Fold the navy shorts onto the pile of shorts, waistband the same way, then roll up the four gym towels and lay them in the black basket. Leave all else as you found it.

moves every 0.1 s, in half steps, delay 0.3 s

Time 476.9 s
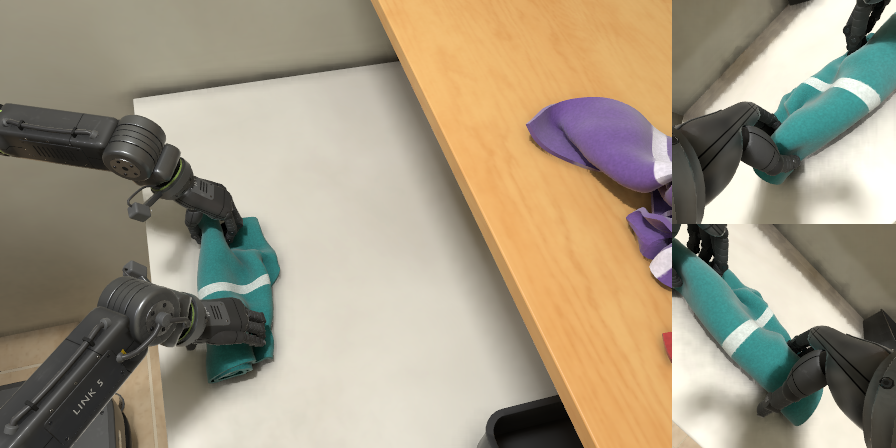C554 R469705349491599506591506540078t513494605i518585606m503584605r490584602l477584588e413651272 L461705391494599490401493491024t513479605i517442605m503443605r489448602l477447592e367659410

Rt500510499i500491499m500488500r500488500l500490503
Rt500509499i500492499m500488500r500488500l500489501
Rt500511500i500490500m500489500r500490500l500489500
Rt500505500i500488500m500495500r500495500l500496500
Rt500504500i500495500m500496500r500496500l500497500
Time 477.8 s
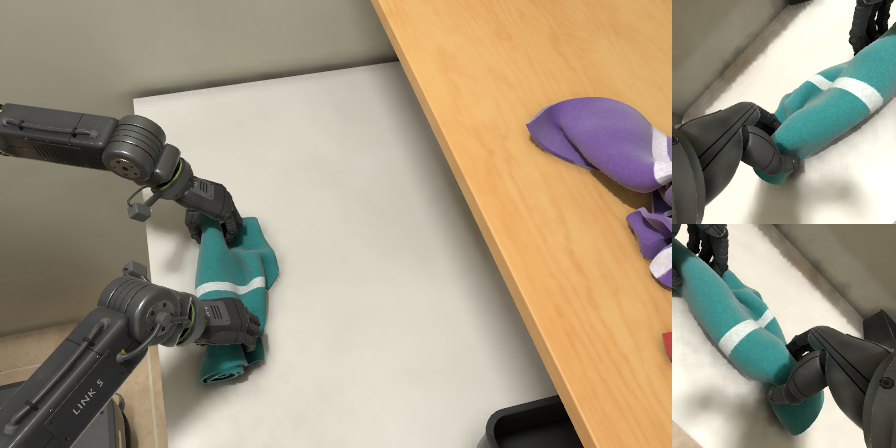C554 R469704349491599506591506540039t513513604i518565605m503564605r490564602l477566592e413651272 L461705391494599490401493491024t513479605i517442605m503443605r489448603l477447592e367659410

R498500499t503533489i499481495m500489497r500494500l500494500
Rt502522493i500487497m500491498r500495500l500495500
Rt501510498i500492499m501494500r500495500l500495500
Rt500505499i500494499r500495500l500495500
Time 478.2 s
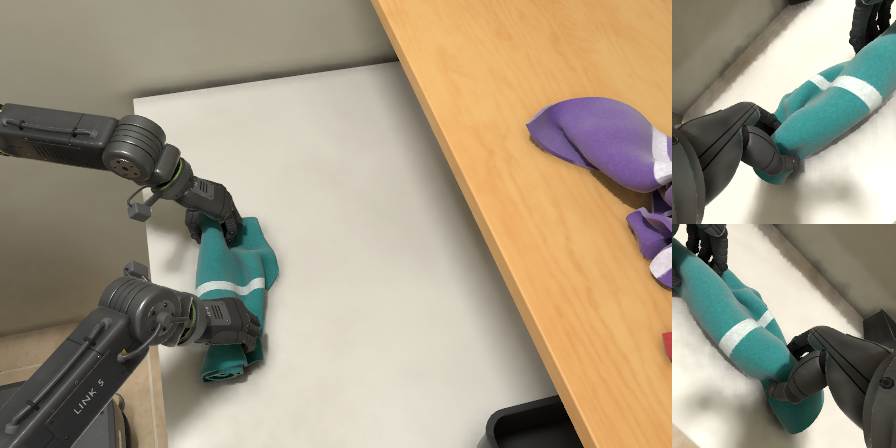C554 R469705349491599506591506540027t513521603i518560605m503561605r490559602l477561592e413651272 L461705391494599490401493491024t513479605i517442605m503443605r489448602l477447592e367659410

Rt500503500i500495500r500495500l500495500
Rt499502500r500495500l500496500
Rt499502500i500496500m500497500
Rt499502500r500497499
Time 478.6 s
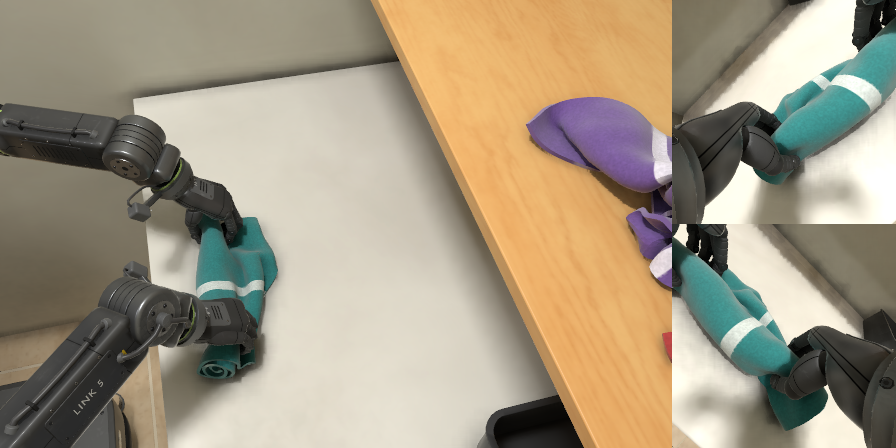C554 R469705349491599506591506540017t514527603i518556605m504556605r490554603l476555592e413651272 L461705391494599490401493491024t513479605i517442605m503443605r489448603l477447592e367659410

Rt499502500i500497500r500497499l501498500
R500492500501500498500i500497499 L498490500500500498500
R502480501502500493500t498502499m500497499 L498478500500500494500
R507462502505500488500r500497500l500499500e505494488 L498458500500498485500
R511444503506502484500m500498500e506492484 L498442500503498479500e479500514
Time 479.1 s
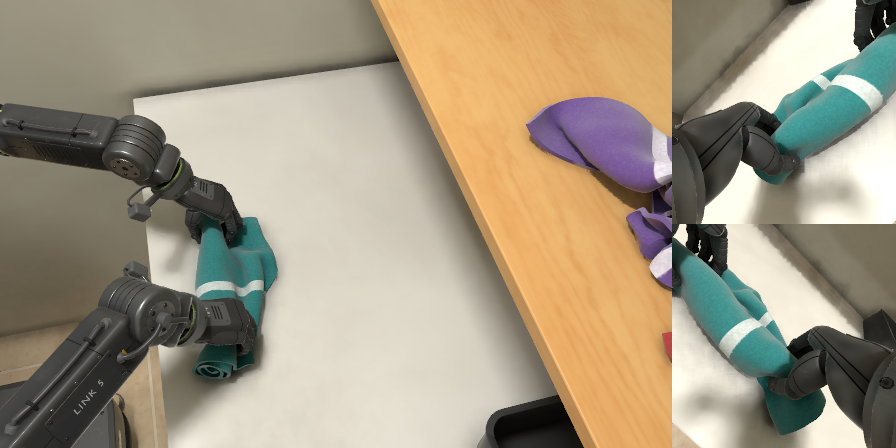C554 R469705349491599506591506540020t514523605i518555606m504555605r489550603l477551592e413651272 L461705391494599490401493491024t513479605i517442605m503443605r489448603l477447592e367659410

R515430502509502479500t499503500i500498500 L500430500502498477500
R516426504509502477500 L504424501504498474500
R517424504511502477500t499503500 L507424502502498475500
R517424504511502477500m500498499 L509424504501498473500
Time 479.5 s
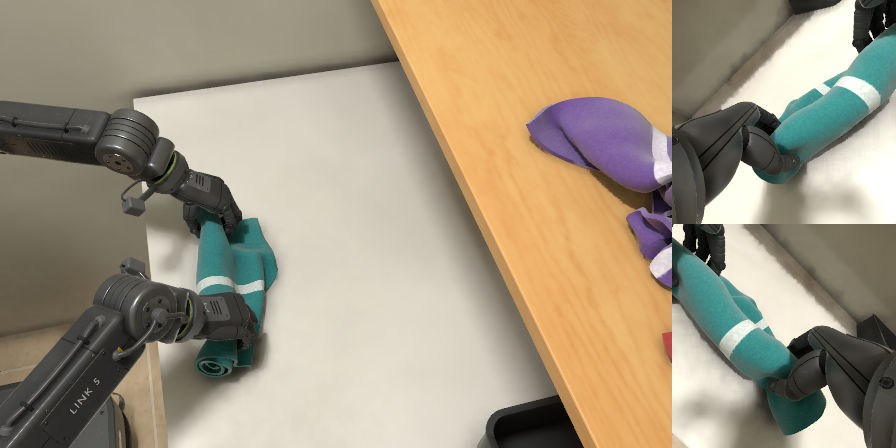C554 R471700350496600508592500540020t514521604i518555605m504554605r489549603l477550592e414650271 L461700391500600491400499490024t513479605i517442605m503443605r489448603l477447592e365659411

R519424503511502477500l500499500 L514426505501498473500
R517426504510502475500 L518426506503498472500
R517430504511502477500 L520430507504498474500
R517436504511502479500 L520436505502498477500
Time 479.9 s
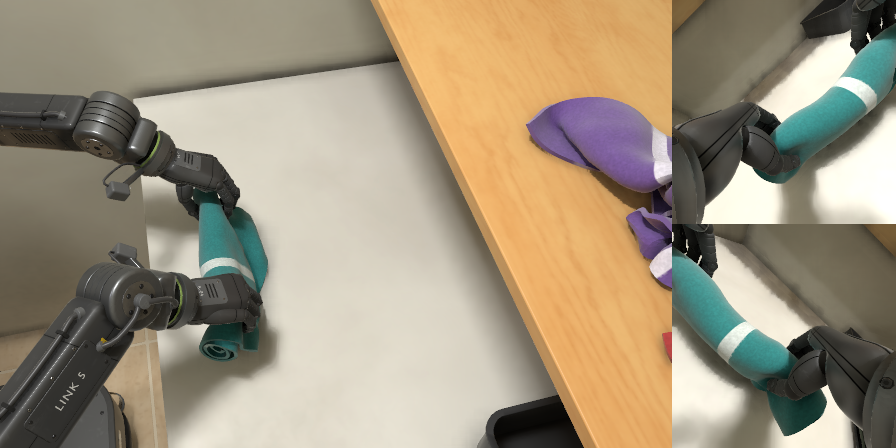C554 R474688351509599513591487538021t514521605i518555606m504554606r489548603l477549592e414649268 L463688392514599492401513489024t513479605i517442606m503443605r489447603l477447592e362659413

R514446505510502481500 L518446506501498481500
R511458503507502486500 L513460503500498485500
R507470502503502489500 L509472502501498489500
hold
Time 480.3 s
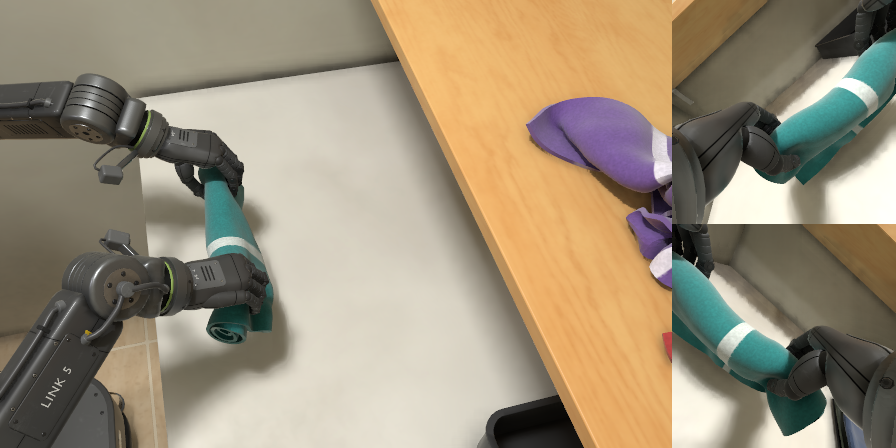C554 R478677351521596518589473536021t514521605i518555606m504553606r489548603l477549592e414649267 L467676393528596494404527488024t513479605i517442606m503443605r489447603l477447592e361659413

hold
hold
hold
hold
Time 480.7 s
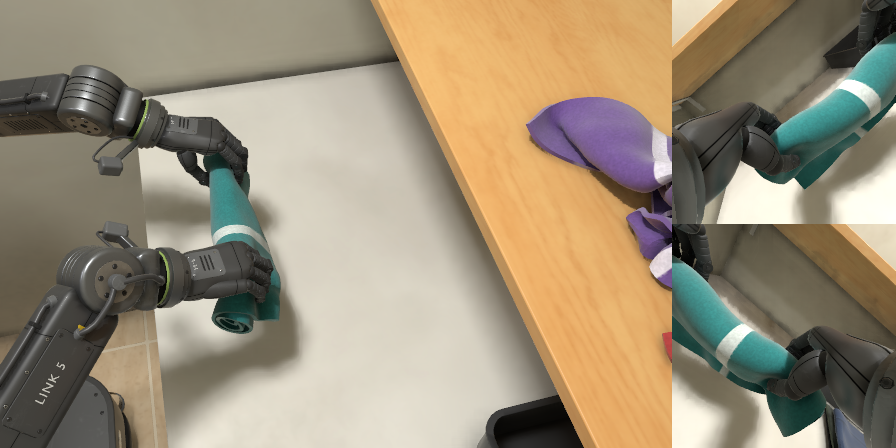C554 R480671352528594521588466535021t514521605i518555606m504553606r489548603l477549592e414649267 L469671393534594495407534488024t513479605i517442606m503443605r489447603l477447592e362659413

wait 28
R510496489502500500500e510490489 L508498490
R523496478501500498500 L521496476500500498500
R541494459503502495500 L537492458501500496500e540498478
R555494447 L548492445500500494500e554490484
R563492439502502493500 L554490437502500493500e563482495
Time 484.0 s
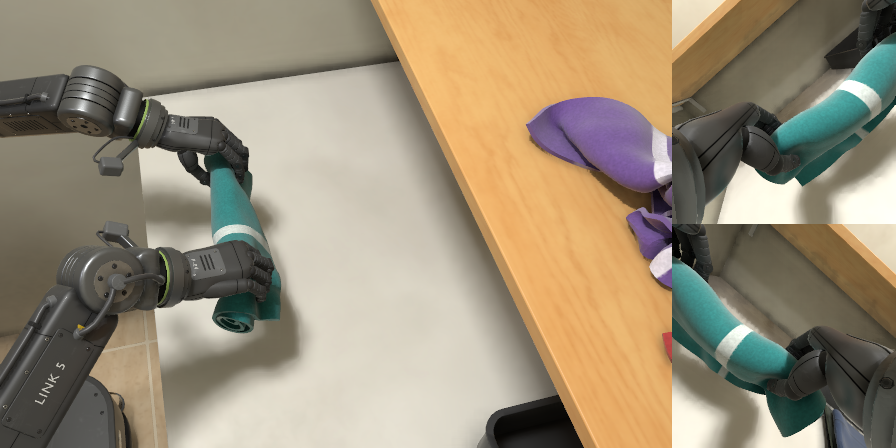C554 R480671352528594521587466535021t514521605i518555606m504553606r489548603l477549592e414649267 L470671393535594495407534487024t513479605i517442606m503443605r489447603l477447592e362659412

R567490438502502493500 L556490434500500494500e568476501
R569488437502502493500 L556488436500500492500e573472502
R567488438502502493500 L556488436500500492500e574468500
R567488438502504493500 L556488436500500492500e570472482
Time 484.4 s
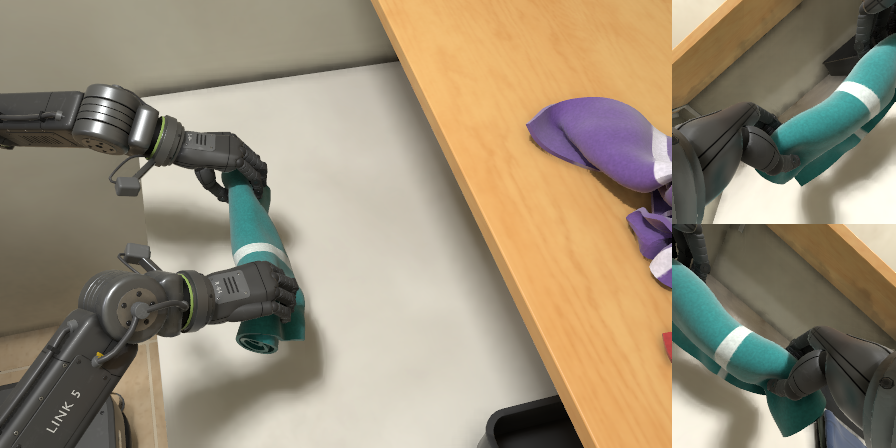C554 R489670343531593522587463533021t514521605i518555606m504553606r489548603l477549592e416645262 L477670384537593495408537488024t513479605i517442606m503443605r489447603l477447592e370658409

R566488436502504493500 L556490436500500494500
R566490436502504493500 L558488436500500492500
R565490438502502493500 L556488436
R562490443502502493500 L553490439500500494500
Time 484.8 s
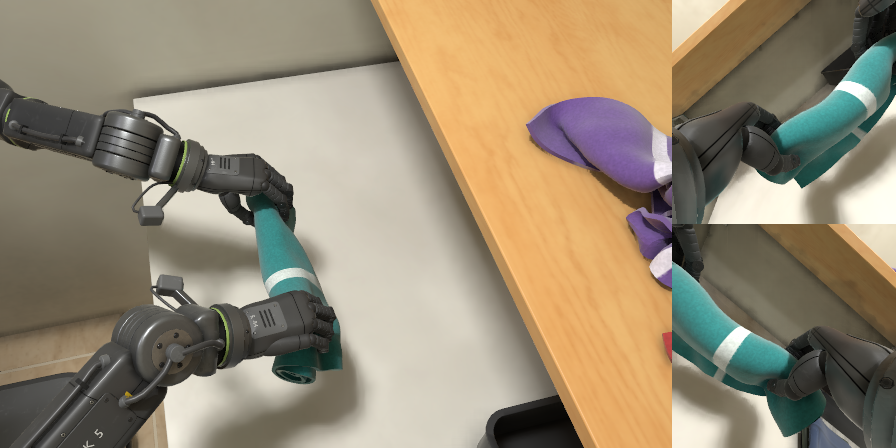C554 R500669333534591523586460532021t513521605i518555606m504553606r489548603l477549592e418641257 L487668374541591496409540487024t513478605i517442606m503443605r489447603l477447592e381653409

R555490449502502493500 L546492445500500494500
R544492460 L537492458500500494500e538478464
R531494469501502496500 L525492469e530480480
R516494483 L514494482e521484493
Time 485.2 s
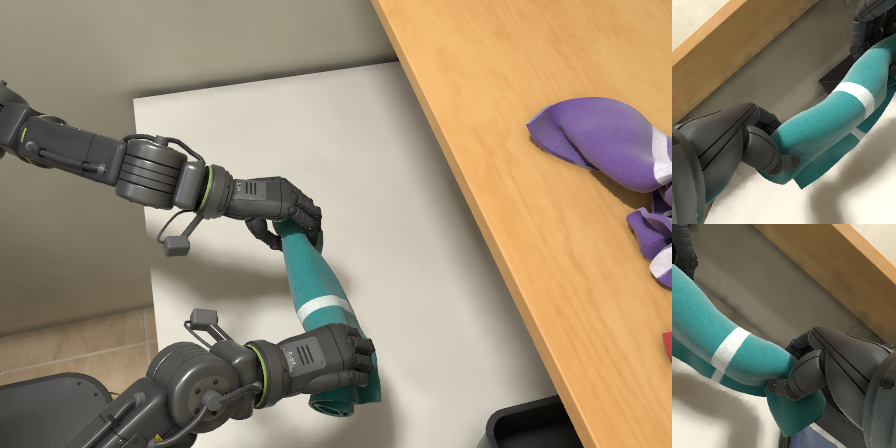C554 R511667323537590523585457530021t513521605i518555606m504553606r489548603l477549592e421637253 L497667363544590496411543487023t513478605i517442606m503443605r489447603l477447592e390650400

hold
hold
R498498500
hold
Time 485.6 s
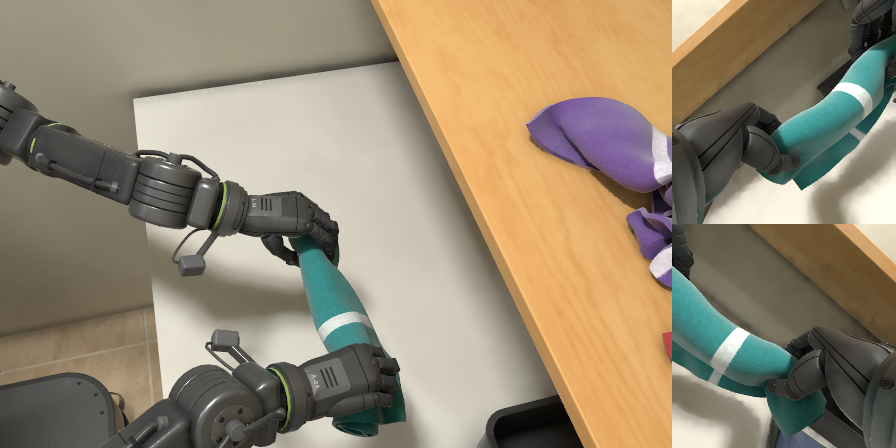C554 R517667318539589524584455529021t513521605i518555606m504553606r489548603l477549592e422634252 L501666358545589496411545487023t513478605i517442606m503443605r489447603l477447592e395647395

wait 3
R495498503 L495496503
hold
hold
L497498503
hold
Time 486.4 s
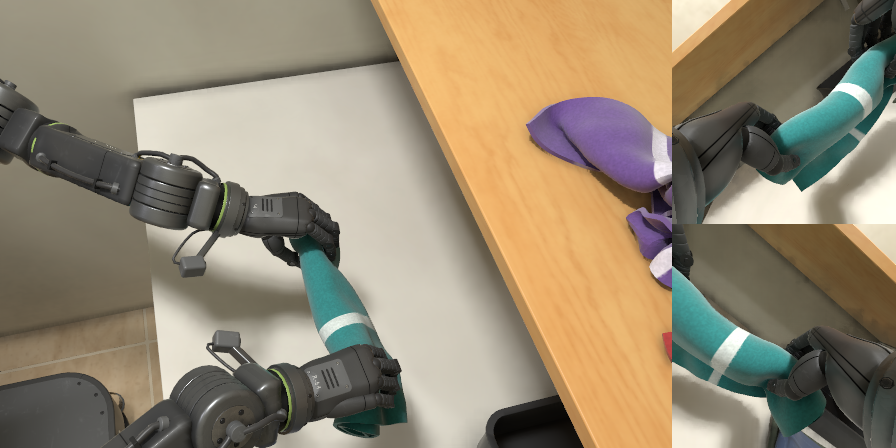C554 R517667318539589524584455529021t513521605i518555606m504553606r489548603l477549592e423634252 L501666358546589496411545487023t513478605i517442606m503443605r489447603l477447592e395647395

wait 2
R499496502e495514514
Re483536529
Re472554544
Re465562556
Re463564567
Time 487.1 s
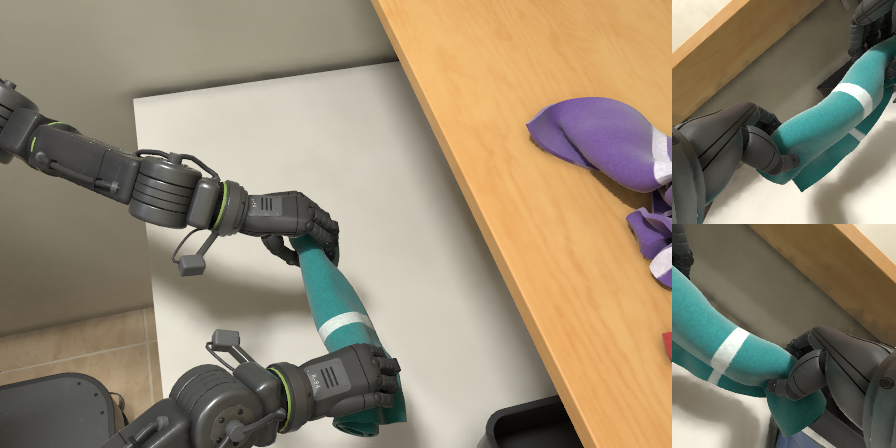C554 R517667318539589524584455529021t513521605i518555606m504553606r489548603l477549592e422635252 L501666358546589496411545487023t513478605i517442606m503443605r489447603l477447592e395647395

Re462562578
Re465556583
hold
hold
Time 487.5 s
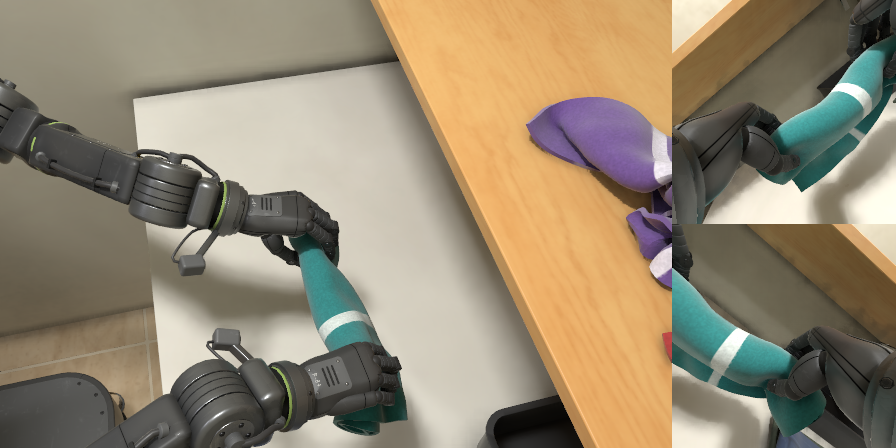C554 R517666319539589524584455529021t513521605i518555606m504553606r489548603l477549592e417643260 L501666358545589496411545487023t513478605i517442606m503443605r489447603l477447592e395647395

hold
hold
R496498501
R496498501
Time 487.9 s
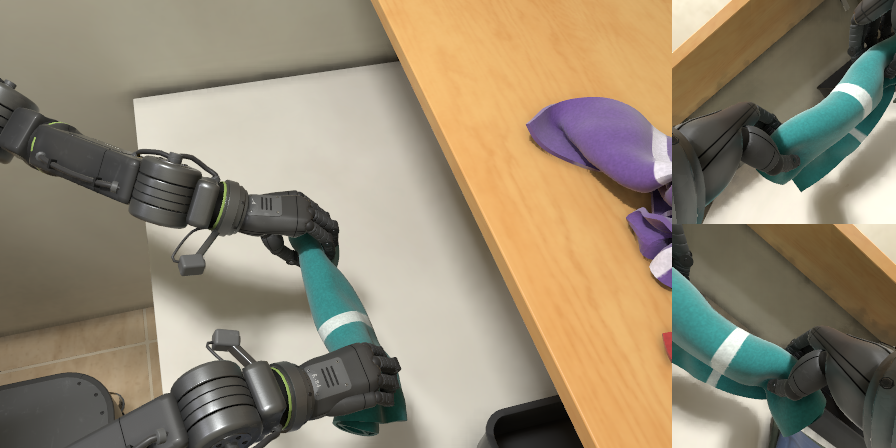C554 R517667319539589524584455529021t513521605i518555606m504553606r489548603l477549592e413650270 L501666358546589496411545487023t513478605i517442606m503443605r489447603l477447592e395647395

hold
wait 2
B506499500
B516498499
B528496498
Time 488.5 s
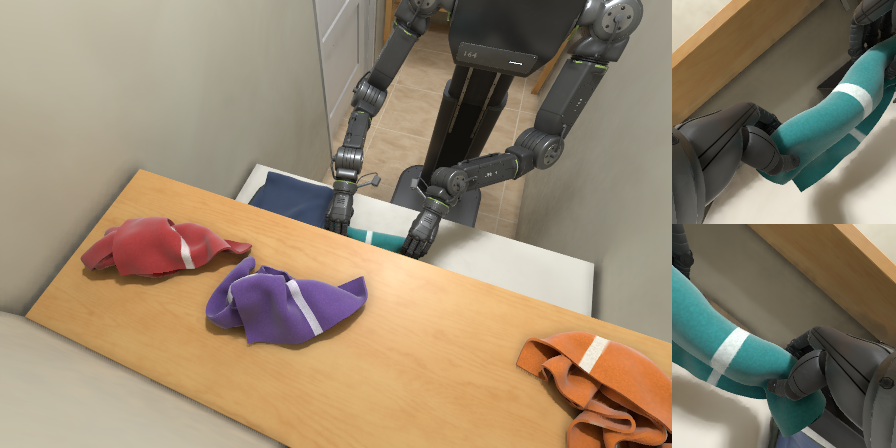C563 R494707348496589454474455415021t513521605i518555606m504553606r489548603l477549592e516691461 L536706338470589465542545579023t513478605i517442606m503443605r489447603l477447592e628687402

B537494497
B545492497
B550492496
B552492496
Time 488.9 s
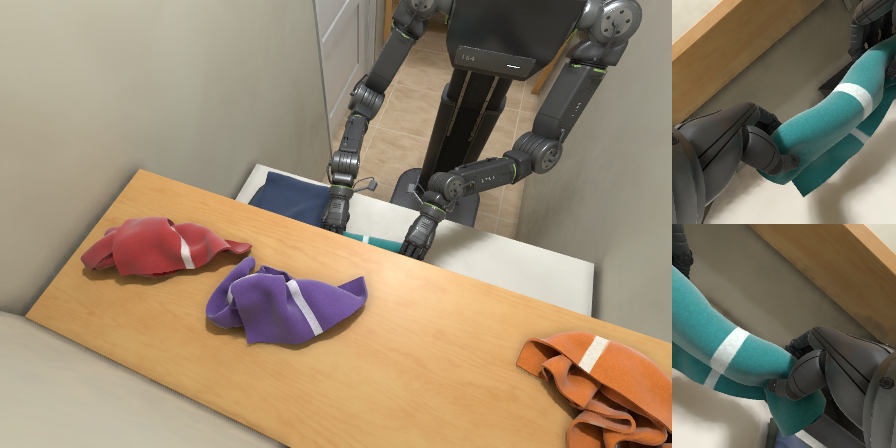C563 R490706343496589454474455415021t513521605i518555606m504553606r489548603l477549592e513691456 L532706332470589465542545579023t513478605i517442606m503443605r489447603l477447592e625687397

B550492496
B545493497
B538494498
B528496498
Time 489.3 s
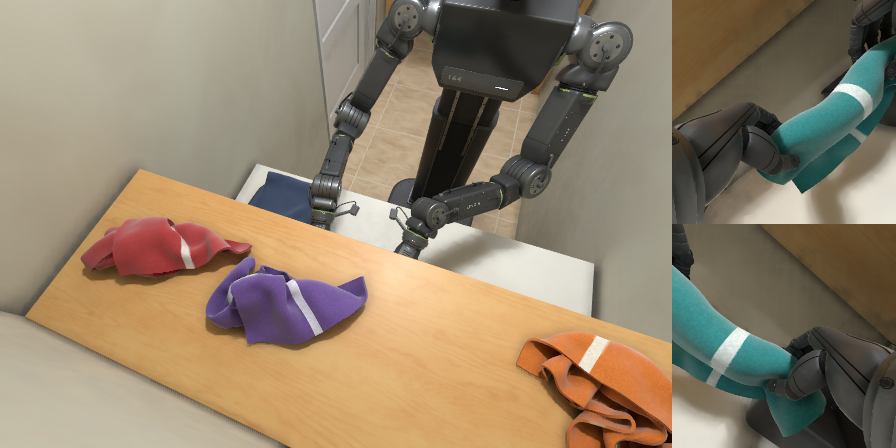C563 R478707325496589454473455415021t513521605i518555606m504553606r489548603l477549592e502691440 L519707314470589466543545579023t513478605i517442606m503443605r489448603l477447592e614687379

B517498499
B508498499
B507493498
B514484494
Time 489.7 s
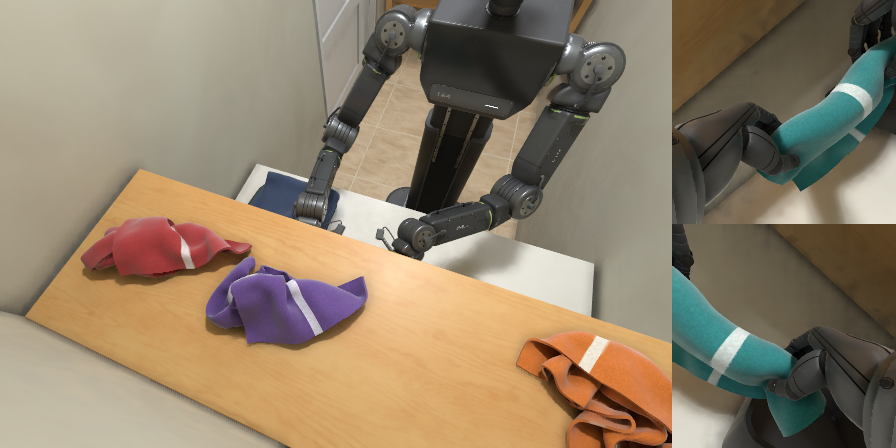C563 R469707313495589455472455415021t513521605i518555606m504553606r489548603l477549592e494691427 L510707302470589466543544578023t513478605i517442606m503443605r489448603l477447592e605687365

B524474491
B533466488
B539459486
B543454484
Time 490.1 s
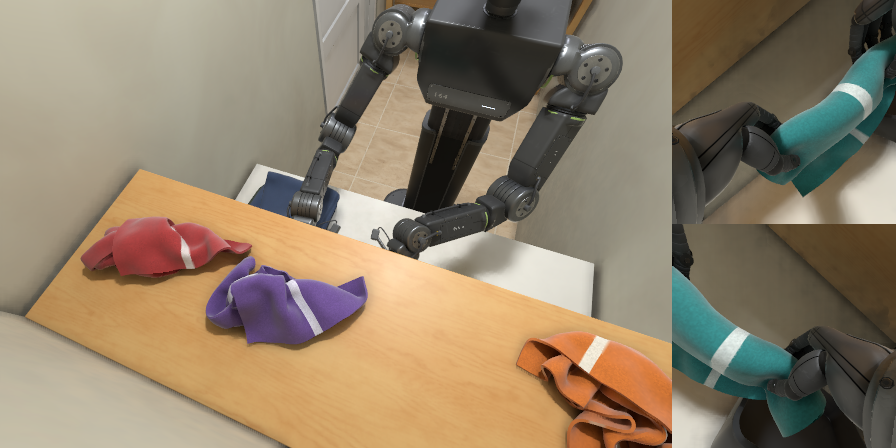C563 R464705313494589454472454416021t513521605i518555606m504553606r489548603l477549592e489691425 L505705301468589466544545578023t513478605i517442606m503443605r489448603l477447592e600687362

B545452484
B545452484
B543454484
B539459485
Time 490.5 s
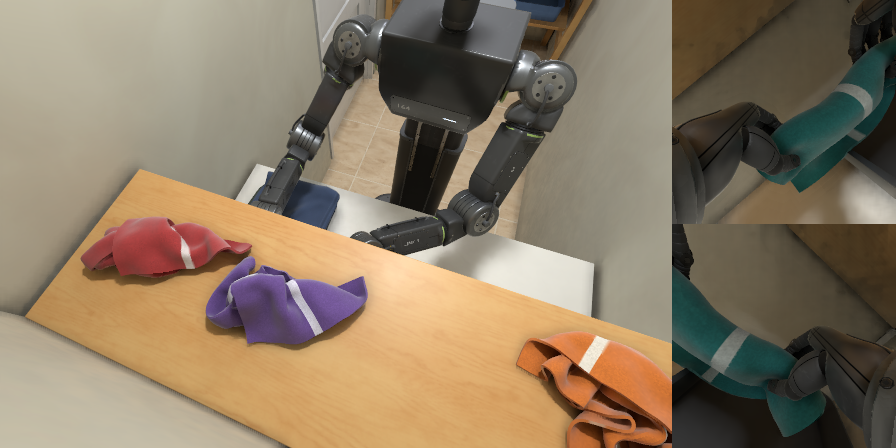C563 R435707309493589455468455417021t513521605i518555606m504553606r489548603l477549592e468691420 L475707295468589468547545576023t513478605i517442606m503443605r489448603l477447592e575687354

B534465488
B526473491
B517482494
L509494502499500502500 B508492497
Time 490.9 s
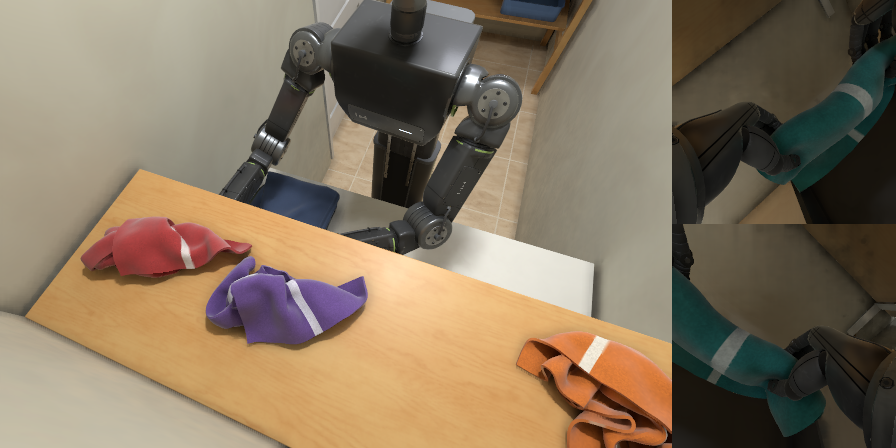C563 R405707307491589455464455418021t513521605i518555606m504553605r489548603l477549592e443691417 L445707292467589469551545574023t514478605i517442606m503443605r489448603l477447592e547687346

hold
L507496501
hold
hold
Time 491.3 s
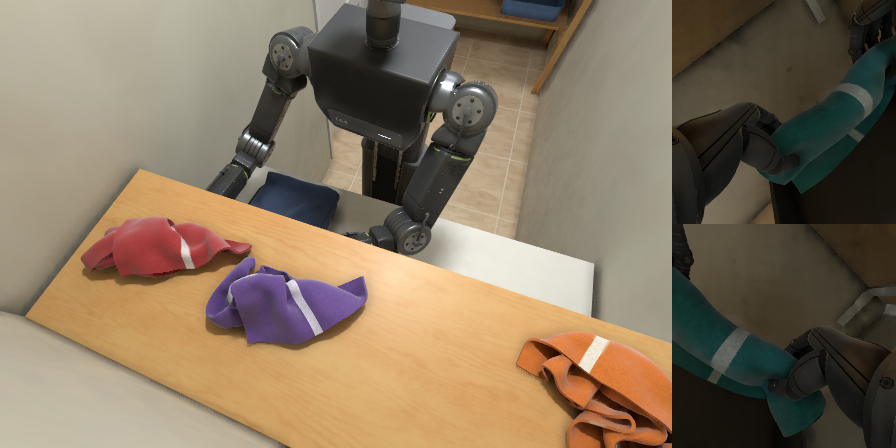C563 R395707307490589455463455419021t513521605i518555606m504553605r489548603l477549592e432691416 L434707291466589469552545573023t514478605i517442606m503443605r489448602l477447592e535687342

hold
hold
hold
hold
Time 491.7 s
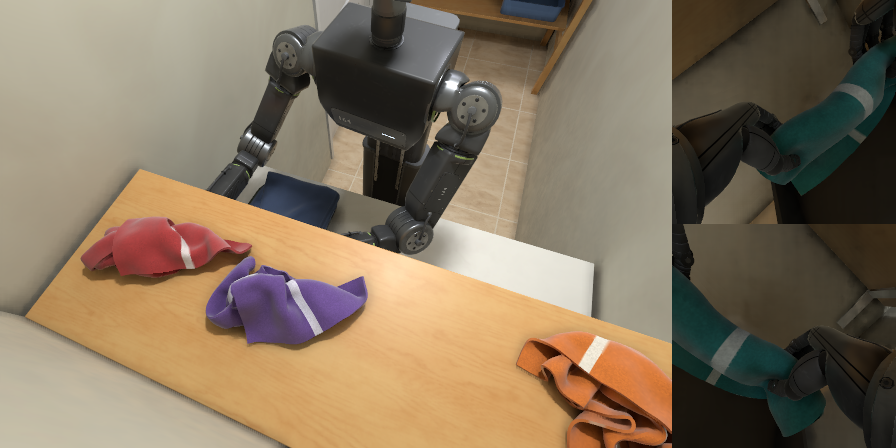C563 R396707307490589455463455419021t513521605i518555606m504553605r489548603l477549592e432691415 L435706291466589469551545573023t514478605i517442606m503443605r489448602l477447592e535687342

hold
hold
hold
hold
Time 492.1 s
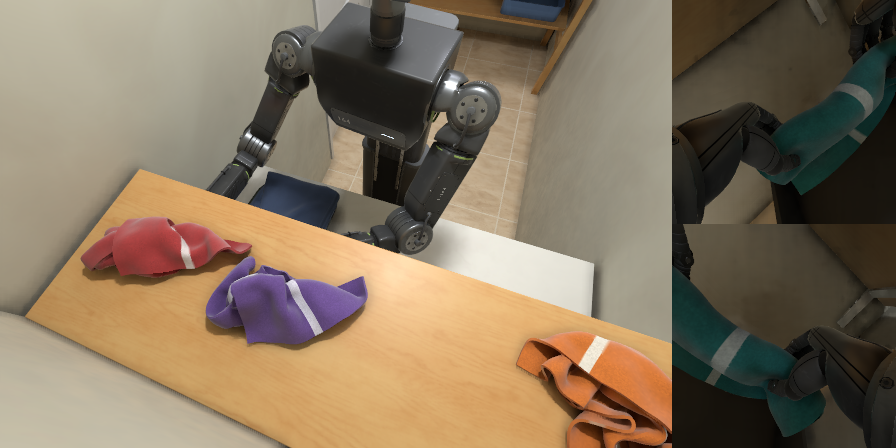C563 R396707307490589455463455419021t513521605i518555606m504553605r489548603l477549592e431691416 L435706291466589469551545573023t514478605i517442606m503443605r489448602l477447592e535687342

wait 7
R503502500 L502502501
R503514500e500514497 L502514501e498514499
R503532500e500532497 L502532501e498532499
R503550503e500550497 L504550501e498548499
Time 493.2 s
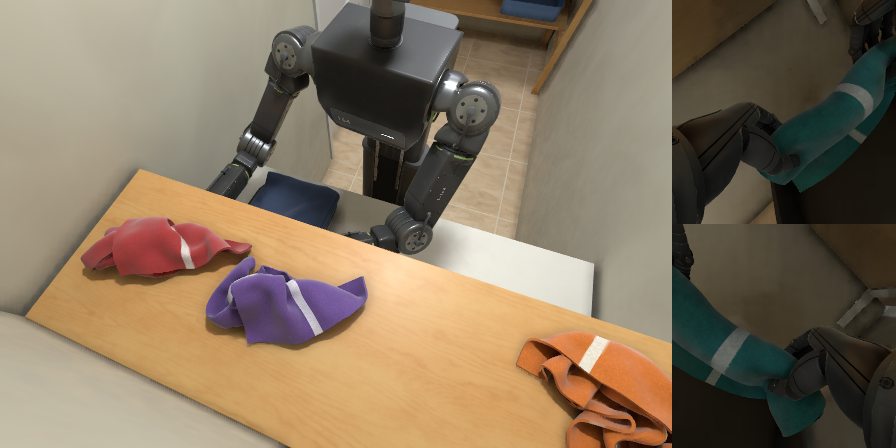C563 R395707307490589455463455419021t513521605i518555606m504553605r489548603l477549592e431691415 L435706291466589469551545573023t514478605i517442606m503443605r489448603l477447592e535687342

R502564501e501556498 L503564500e499556502
R502564501e501558498 L503564500e499558502
R504560501e500558497 L503560503e497558500
R504556501e500558497 L503556503e498558499
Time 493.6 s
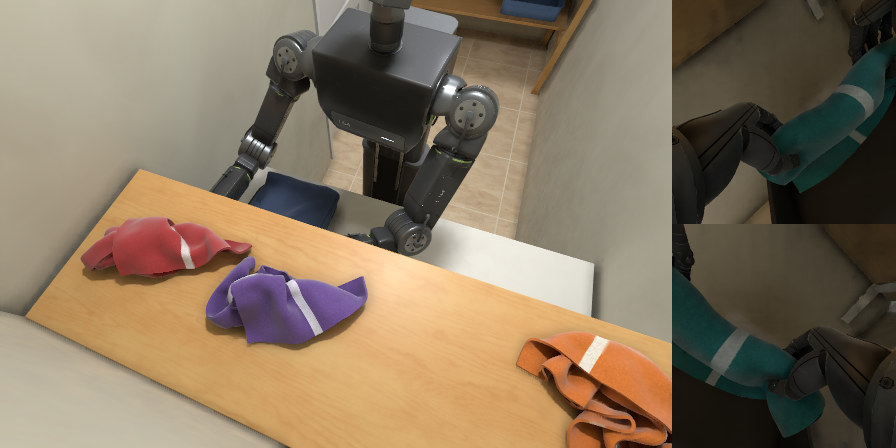C563 R396711307490589455463455419021t513521605i518555606m504553605r489548603l477549592e431695415 L435711291466589469551545573023t514478605i517442606m503443605r489448603l477447592e535691342

R503552503e500558497 L503554503e498556499
R502544501e498556496 L503544500e498554496
R502528501e498540496 L503528500e498538496
hold
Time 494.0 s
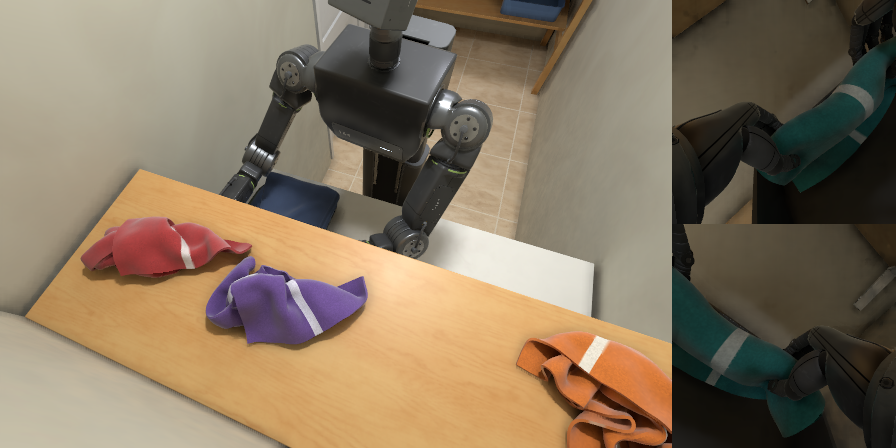C563 R396722307490589455463455419021t513521605i518555606m504553605r489548603l477549592e432704416 L435721291466589469551545573023t514478605i517442606m503443605r489448602l477447592e535701343

hold
hold
hold
hold
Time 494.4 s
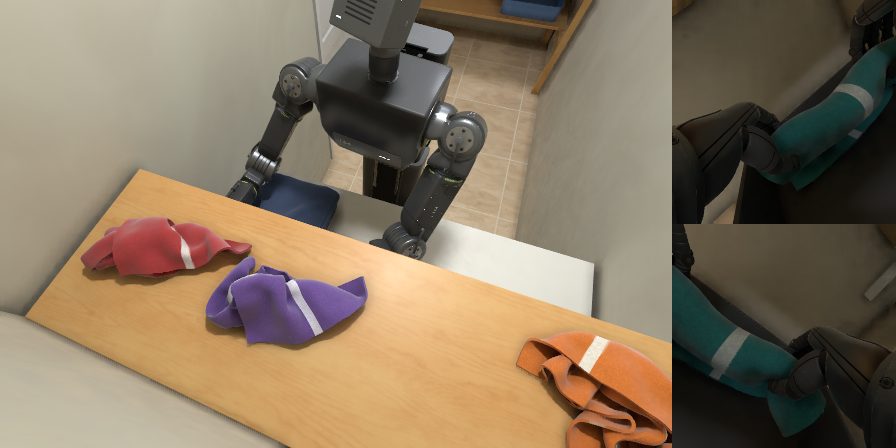C563 R395728307490589455463455419021t513521605i518555606m504553605r489548603l477549592e431712415 L435727291466589469551545573023t514478605i517442606m503443605r489448602l477447592e535708342

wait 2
R498502496 L500504497
R495506491501500498500 L495508493501500498500e490488487
R489512483503500500500 L490516484503498497500e485478477
R485516474504500498500 L485520477e479472475
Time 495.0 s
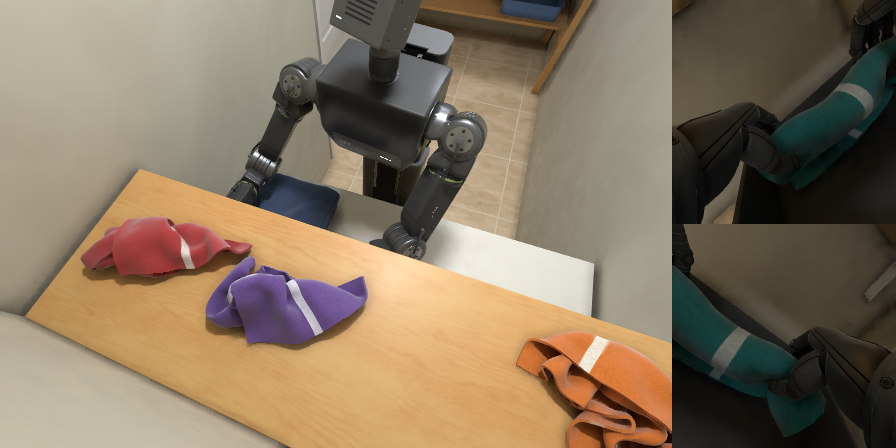C563 R395728307490589455463455419021t513521605i518555606m504553605r489548603l477549592e431712415 L435727291466589469551545573023t514478605i517442606m503443605r489448602l477447592e535708342

R485520472504498498500 L486524473504496498500e477468475
R485522469504498498500 L488524471504498498500e475466474
R486522470506498500500 L489524470505498497500e476462472
R489524470506500500500 L490524471e475460471
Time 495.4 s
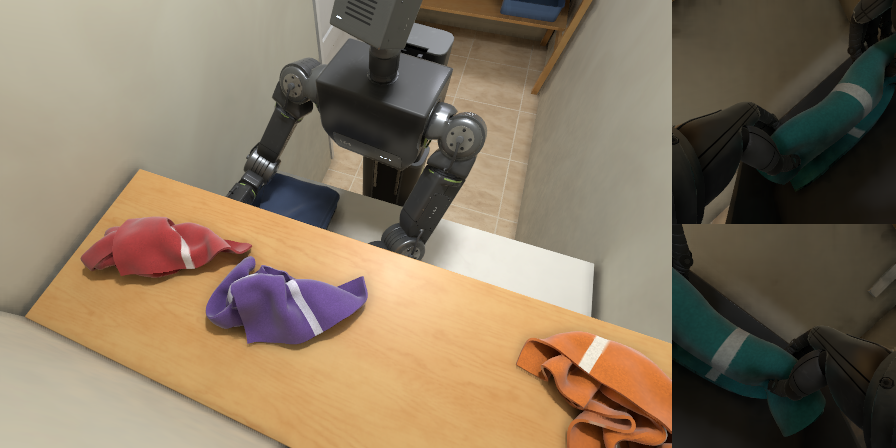C563 R394730304491589456463456418021t513520605i518555606m504553605r489548603l477549592e431710413 L433730288467589470551544574023t514478605i517442606m503443605r489448602l477447592e533706340

R489524470506500500500 L490524468505500497500e473458472
R492524469504500498500 L492524469e471458478
R493524474 L493524471e469462484
R494522476 L494520476501500498500e470468493
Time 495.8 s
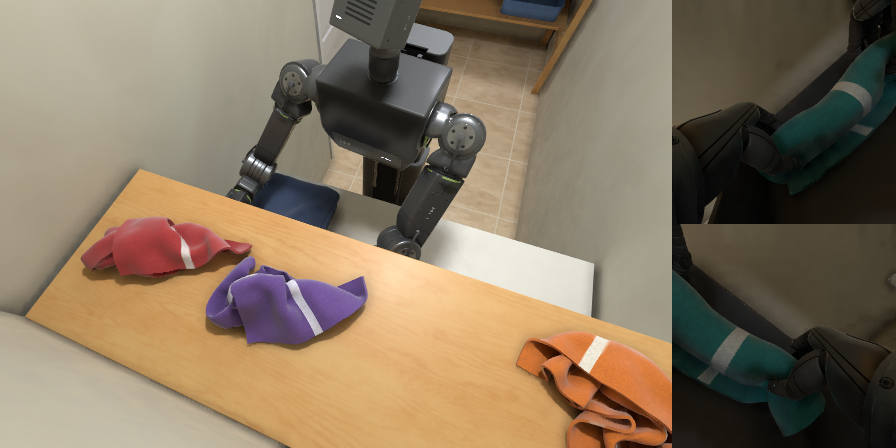C563 R391734299492591459464459416021t513520605i518555606m504553605r489548603l477549592e429707407 L431734284469591472551541575023t514478605i517442605m503443605r489448602l477447592e529700336

R496518483 L497516482e473474495
R497512487 L497512487e479478498
R500506494
hold
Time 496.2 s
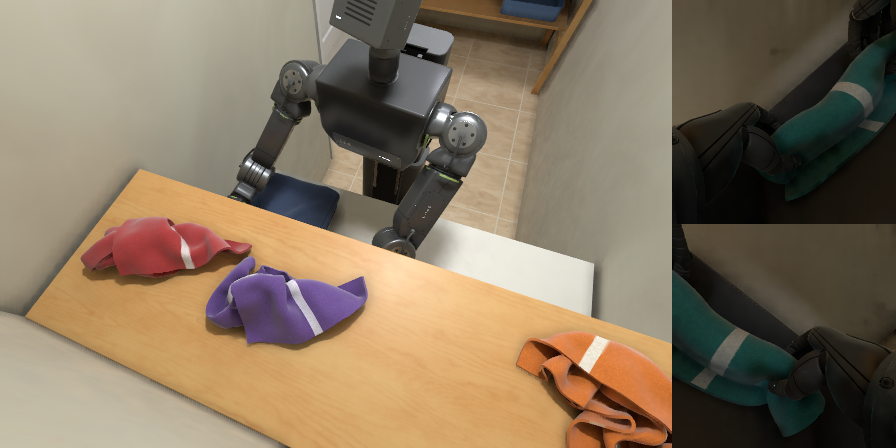C563 R389738295494592461463461416021t513520605i518555606m504553605r489548603l477549592e429704401 L429739279470592473552539576023t514478605i517442605m503443605r489448602l477447592e525694333

hold
L504498501
hold
hold
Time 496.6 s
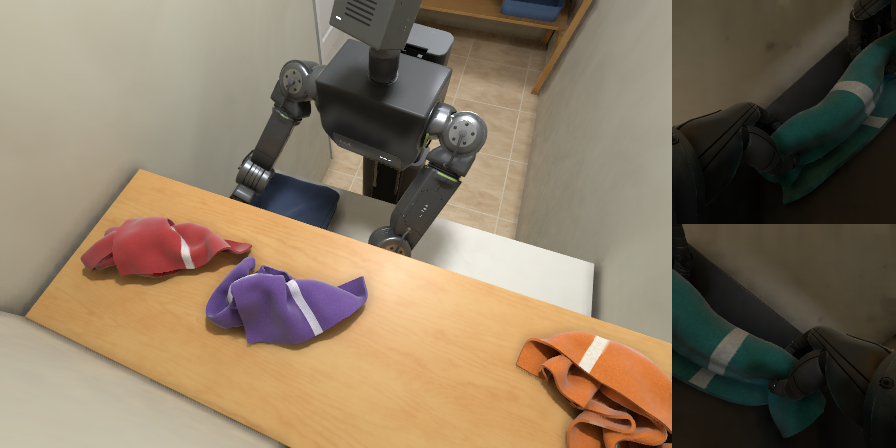C563 R388740293493592460463461416021t513520605i518555606m504553605r489548603l477549592e429703398 L428740277470592473552539576023t514478605i517442605m503443605r489448602l477447592e523692333

R501500496 L501500496
R498502490 L499502492
R497504485 L496504486
R497504485 L497506485e471474504
R498502490
L502500494
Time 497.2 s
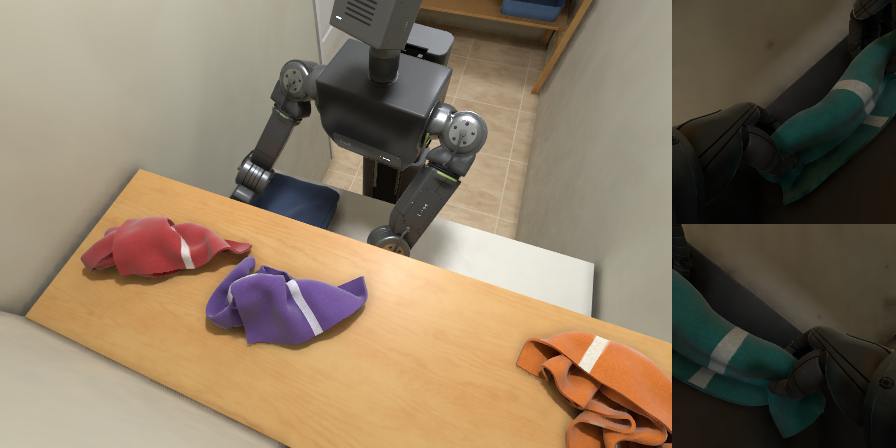C563 R388741292493592461463461416021t513520605i518555606m504553605r489548603l477549592e429702397 L428741276470592473552539576023t514478605i517442605m503443605r489448602l477447592e522691333

hold
hold
hold
R503498500
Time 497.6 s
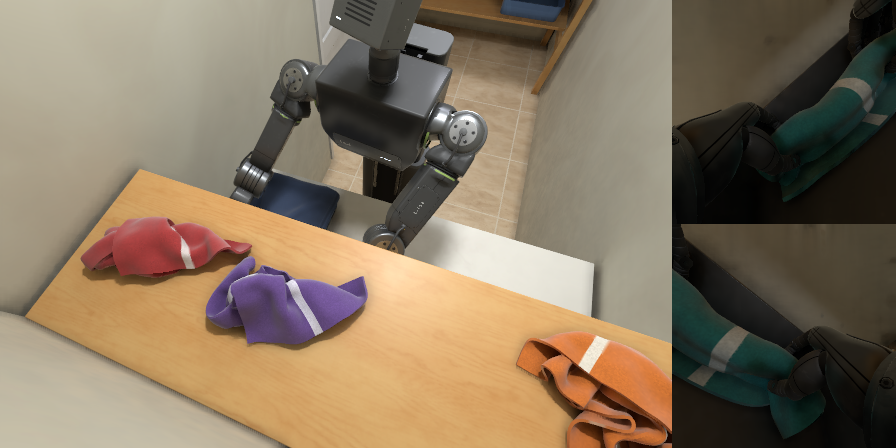C563 R387741290493592461463461416021t513520605i518555606m504553605r489548603l477549592e429700395 L427742274470592473552539576023t514478605i517442605m503443605r489448602l477447592e519689333

hold
R505498504503500500500t500502500i500500499m500501500r500501500l500502500 L505496504501500498500t499500500i500501500m500498501r500499500l499498501
R507496511504500498500t500495500i500508500m500509501r500510500l499511502 L505494509504500498500t499507500i500494500m500492501r500491501l500493501
R508490515507500498500t500487500i500516500m500516500r500520500l498520501 L508490515505502497500t499514500i500487500m500486501r500482500l499481501e512496486
R510484519508500496500t500486500i500517500m500518500r501522499l500520500 L510484519507502495500t499515500i500486500m500486500r501484500l500481499e520494480
R509474518t500489499l500515498 L511476517507502495500t500511499i500490499r501489499l501488499e522490474
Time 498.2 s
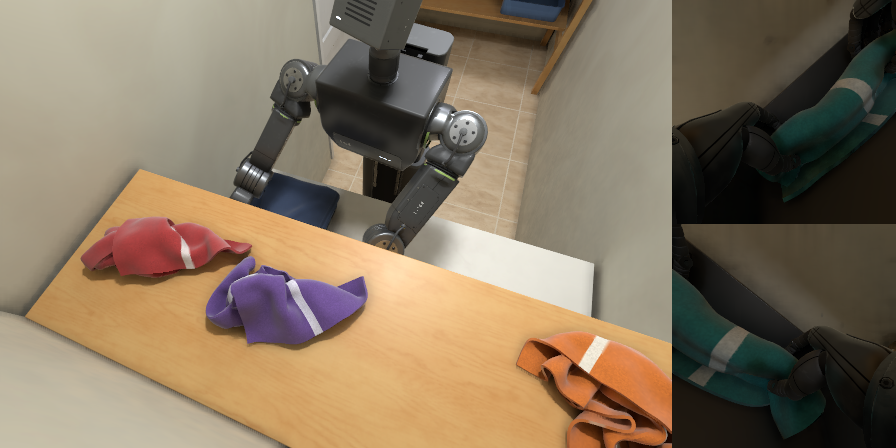C563 R387741290493592461463462415022t513520605i518555605m504554606r489549603l477550592e429700394 L427742274471592473552539576025t513479605i517442606m503442605r489447603l477446592e519688333

R507468514m500506499r500508499l502508498 L508470515r500493499l501495498e521488476
R505464509503500500500l501504499 L508464509i500498500e516486477
R506462505 L505462507e512482479
R505462507503500500500 L505462507501500498500l500500501e511482481
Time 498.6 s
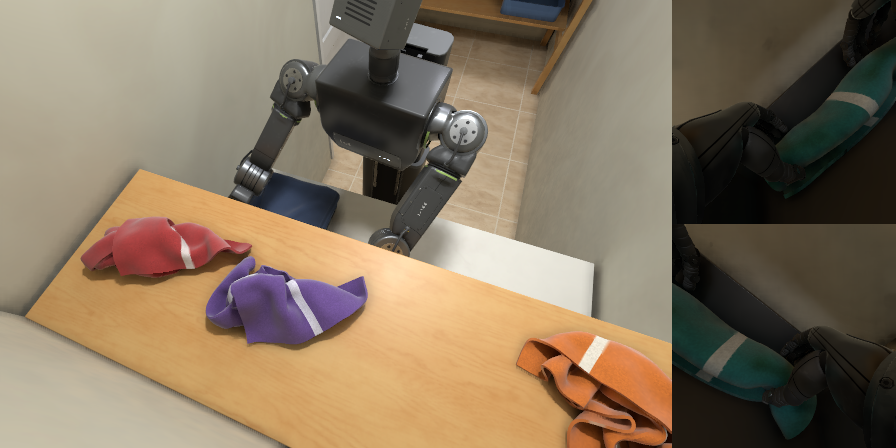C563 R388739293495593465463465414054t513506605i518573606m503573606r490572602l476572593e428701397 L428739277473593477553535577055t513494605i517427605m503427606r490429603l477427592e522688330

R506462508 L506462508504500498500e510484482
R507462511504500498500 L507462511l500500501e510486485
R507462514 L507464514504500498500e509488486
R508464515504498498500 L508464515504500498500
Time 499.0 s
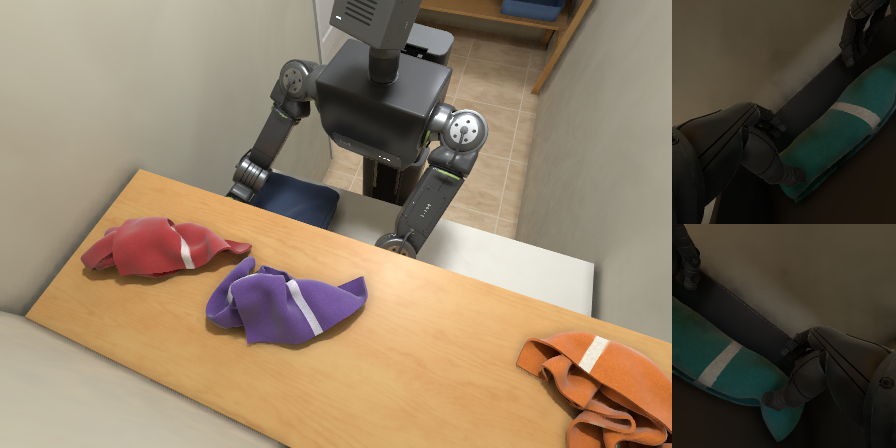C563 R389733294495594466463467413056t513505604i518574605m503574605r489574602l477575592e427701398 L429734278473594478554534577057t513496604i517426605m503426606r489426602l477424591e525686326

R509466518504498498500 L508464515505500497500
R509466518507498498500 L509464518505502497500
R509466518508500496500 L510466519507502495500l500501500
R510468519508500496500 L509470521507502495500
